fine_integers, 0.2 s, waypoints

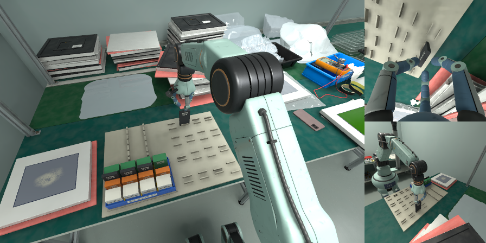R 601 31 899, -1 2 -100, 100 0 -1, 29, tips 0 -23 147, 20 12 146, -20 11 147. Base. Camera 53 189 1437, 63 -17 -76, -26 -96 0
60073,3149,89946,-22082,-22061,-35,2950,0,-2270,14664,1992,1155,14639,-1954,1117,14652,0,0,0

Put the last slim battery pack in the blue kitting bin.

60252,2955,88735,-22126,-22112,-88,2944,0,-2279,14653,2054,1201,14682,-1998,1143,14642,0,-12,0
